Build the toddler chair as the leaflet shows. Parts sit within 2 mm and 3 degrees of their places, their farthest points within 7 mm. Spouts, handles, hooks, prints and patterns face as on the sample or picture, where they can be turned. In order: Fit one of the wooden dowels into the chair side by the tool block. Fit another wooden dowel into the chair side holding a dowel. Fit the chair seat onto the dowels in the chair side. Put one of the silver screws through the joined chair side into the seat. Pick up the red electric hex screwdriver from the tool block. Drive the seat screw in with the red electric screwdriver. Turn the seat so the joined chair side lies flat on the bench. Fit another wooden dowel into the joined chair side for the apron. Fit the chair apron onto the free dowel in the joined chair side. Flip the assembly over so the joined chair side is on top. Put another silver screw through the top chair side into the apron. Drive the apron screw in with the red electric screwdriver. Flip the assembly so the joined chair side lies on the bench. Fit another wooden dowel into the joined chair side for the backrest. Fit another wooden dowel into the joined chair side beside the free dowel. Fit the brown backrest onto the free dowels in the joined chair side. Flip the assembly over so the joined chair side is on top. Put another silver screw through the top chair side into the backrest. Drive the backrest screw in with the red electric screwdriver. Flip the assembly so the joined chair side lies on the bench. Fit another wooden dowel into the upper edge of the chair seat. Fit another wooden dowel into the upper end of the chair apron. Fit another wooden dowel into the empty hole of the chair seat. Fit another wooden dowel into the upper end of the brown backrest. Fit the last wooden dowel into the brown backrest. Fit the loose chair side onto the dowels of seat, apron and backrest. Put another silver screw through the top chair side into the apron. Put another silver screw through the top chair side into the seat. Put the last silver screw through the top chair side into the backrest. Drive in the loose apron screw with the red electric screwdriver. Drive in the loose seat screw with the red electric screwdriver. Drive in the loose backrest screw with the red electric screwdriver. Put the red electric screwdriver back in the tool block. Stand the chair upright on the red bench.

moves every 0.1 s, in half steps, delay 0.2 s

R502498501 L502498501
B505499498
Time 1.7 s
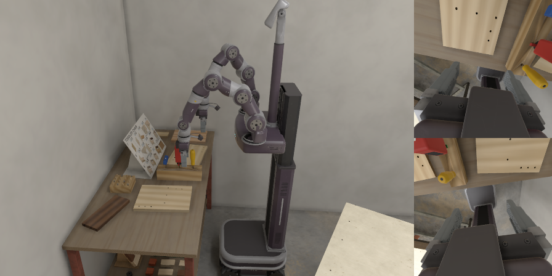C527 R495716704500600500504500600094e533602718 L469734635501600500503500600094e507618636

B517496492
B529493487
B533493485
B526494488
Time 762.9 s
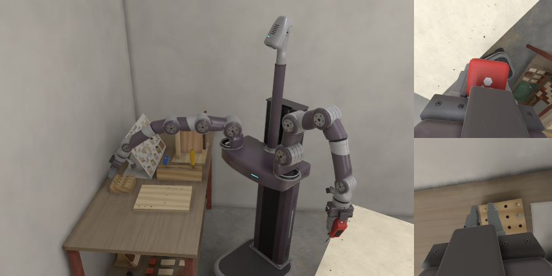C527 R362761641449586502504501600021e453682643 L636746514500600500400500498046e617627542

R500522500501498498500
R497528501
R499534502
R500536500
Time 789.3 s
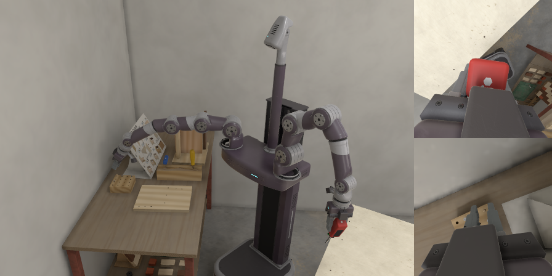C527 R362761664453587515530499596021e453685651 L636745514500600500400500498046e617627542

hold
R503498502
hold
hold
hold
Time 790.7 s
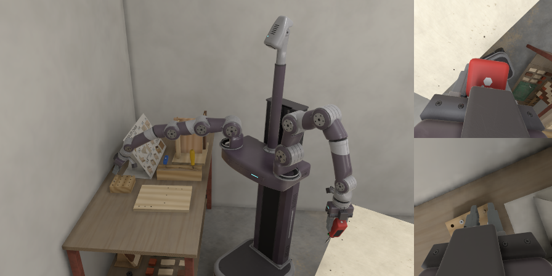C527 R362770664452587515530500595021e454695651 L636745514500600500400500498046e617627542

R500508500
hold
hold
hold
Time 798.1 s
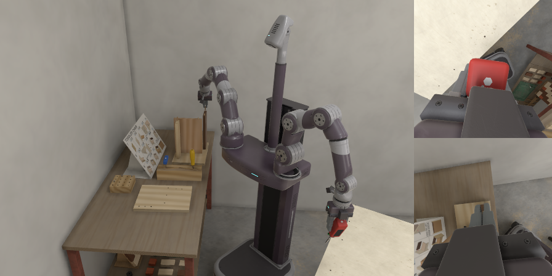C527 R496710782502589546600500496006e515628697 L636745515500600500400500498046e616627543

hold
R499500497
R499502497
R499506497
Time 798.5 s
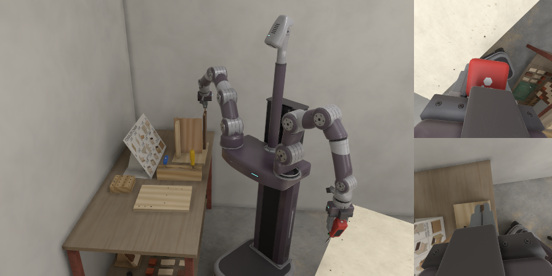C527 R496711782502589545600499496006e515629697 L636745515500600500400500498046e616627543

R501510498
R500510500
R498508499
R498508499
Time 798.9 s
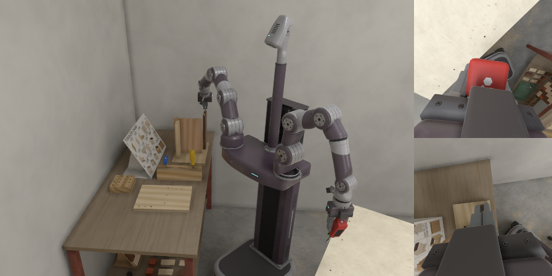C527 R496713782502589545600500496006e515629698 L636745515500600500400500498046e616627543

hold
R498504499497500501500
hold
hold
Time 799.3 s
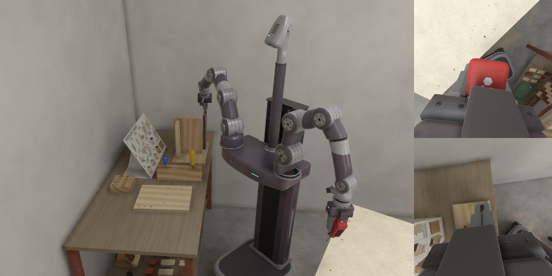C527 R496714782502589545600500496006e515630698 L636745515500600500400500498046e616627543

R500502500
R500504500
R499508502
R499512502
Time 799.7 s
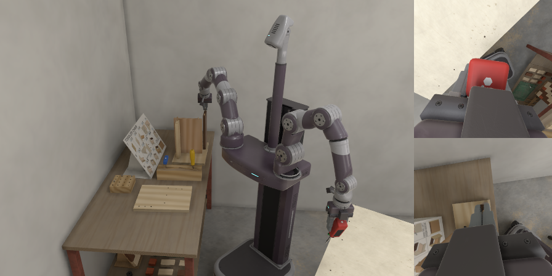C527 R496715781502590545600500496006e515630699 L636746514500600500400500498046e616627543

R501514503
R501516503
R499516502
R499514502
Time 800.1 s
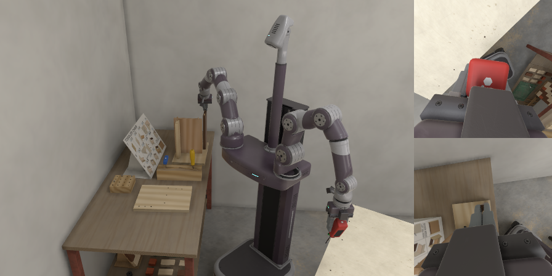C527 R496716782502589545600500496006e515631699 L637746514500600500400500498046e616627543

hold
hold
R500506500
R500504500500500500514
R498502499
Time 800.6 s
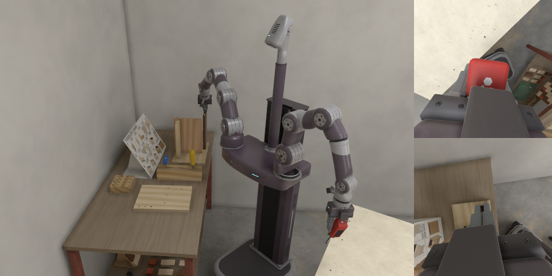C527 R496717782502589545600500496006e515632700 L637746514500600500400500498046e616627543

R498498499
hold
hold
hold
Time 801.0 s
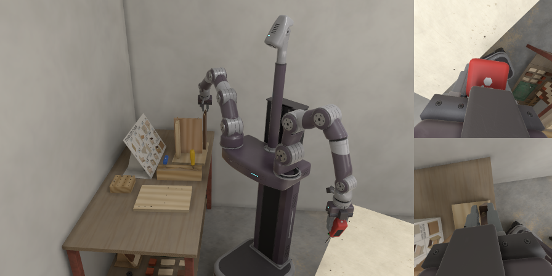C527 R496718782502589545600500496020e515632700 L636745515500600500400500498046e616627543

R498496499
R498492499
R497488498
R499482494
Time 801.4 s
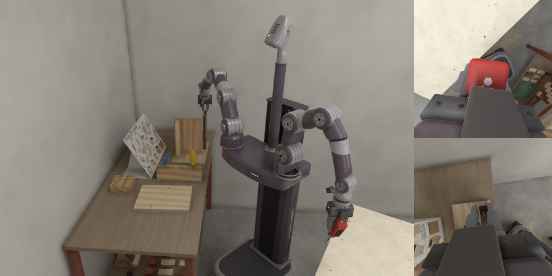C527 R496717782502589545600500496020e515631699 L636745515500600500400500498046e616627543

R500480493
R500482493
R498486492
R498492492
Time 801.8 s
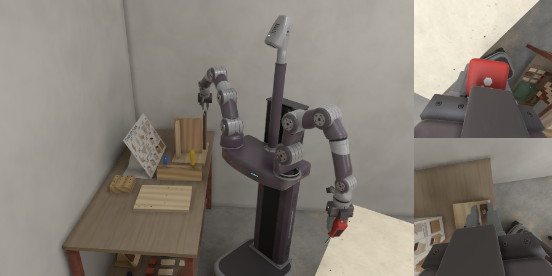C527 R496714781502589545600500496020e515630698 L636745515500600500400500498046e616627543

hold
hold
hold
R499498497500500500480
hold
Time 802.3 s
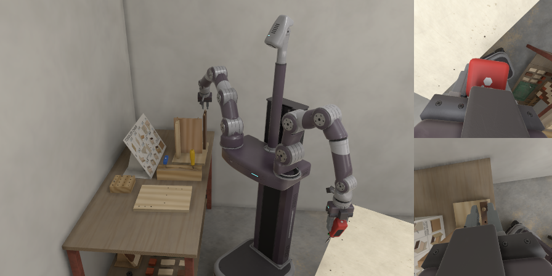C527 R496713780502589545600500496020e515628697 L636745515500600500400500498046e616627543

hold
R498500499
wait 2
R498500499
R498502499
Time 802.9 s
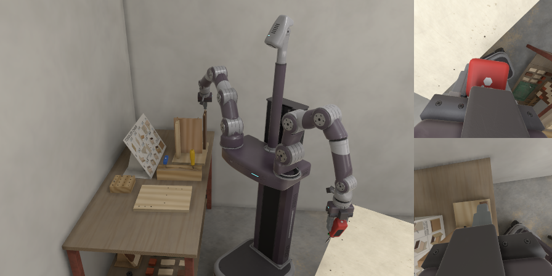C527 R496713780502589545600500496000e515628697 L636745515500600500400500498046e616627543

R498506499
R500510500
R500512500
R498514499
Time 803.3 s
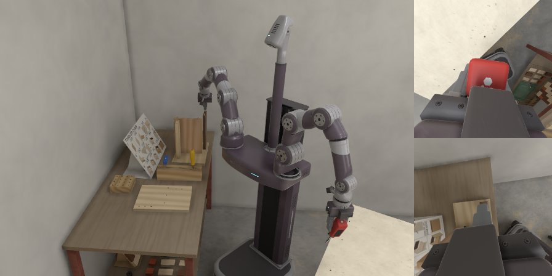C527 R496714780502589545600500496000e515629697 L636745515500600500400500498046e616627543

R498516499
R500522500
R499526502
R499526502
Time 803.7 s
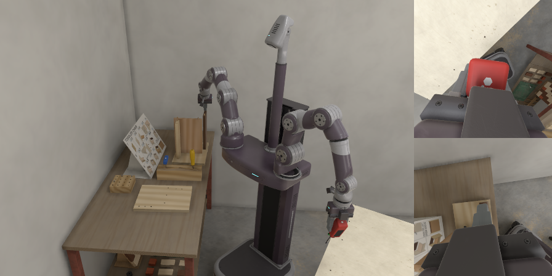C527 R496716780501589546600500496000e515630698 L637746514500600500400500498046e616627543

R498526503
R501528503
R501530506
hold
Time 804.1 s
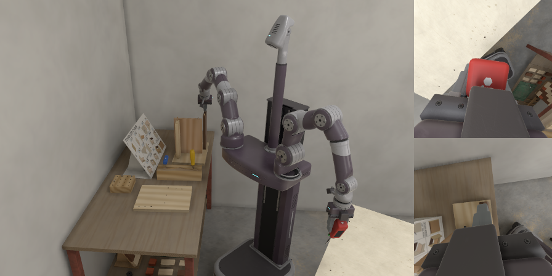C527 R496716780501589546600501497000e515630698 L637746514500600501400500498046e617627542

hold
hold
hold
hold
R503522507
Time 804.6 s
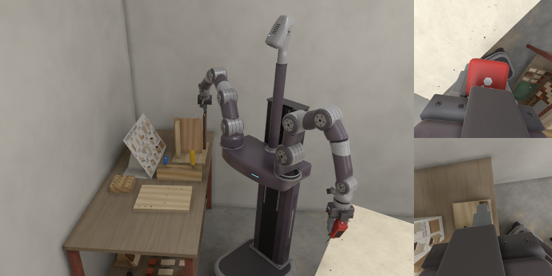C527 R496717779501589546600501497000e515631698 L637746514500600501400500498046e616627543

R503514507
R501498506
R499480502498500499500
R489464488500494500500
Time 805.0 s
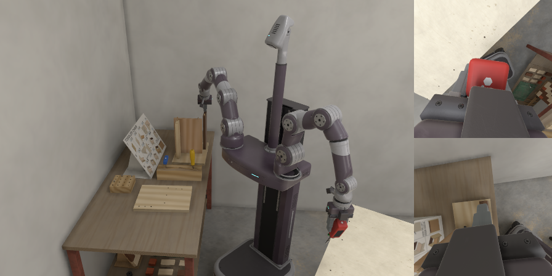C527 R496717779501589545600500497000e515630698 L636746514500600500400500498046e616627543

R477460466502486501500
R461468443503478502500
R448482427503470502540
R438492416503464502540
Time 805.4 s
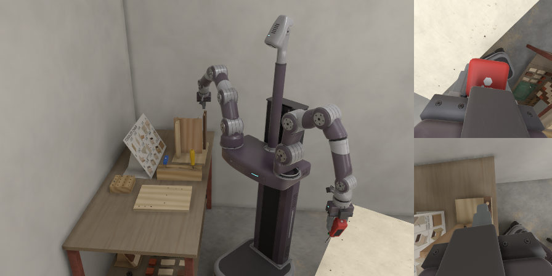C527 R493710775498589546600501504000e515626694 L636745515500600500400500498046e616627543

R433496410502462504540
R432498404502460504540
R434500401502460504540
R434502401502460504524
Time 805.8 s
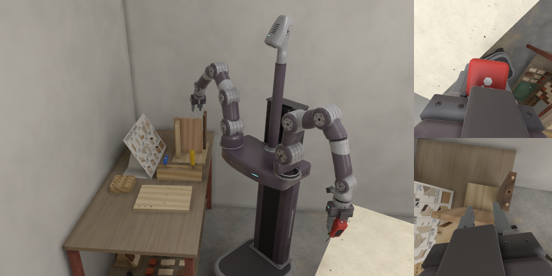C527 R480708757484587546595502530054e515619682 L636745515500600500400500498046e616627543

R435504399502460504500
R433506398502460504500
R433506398501460506500
R434506396501460506500
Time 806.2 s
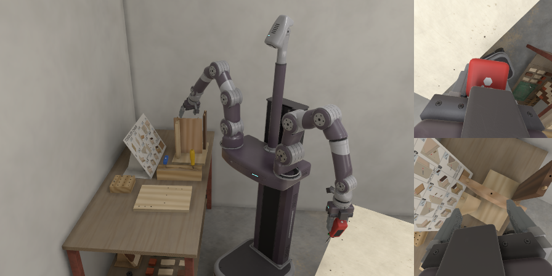C527 R466708735468585542582503557094e516615671 L636745514500600500400500498046e616627543

R434504396502460504500
R435504395502460504500
R435504395501460506500
R435504395501460506500e502514472
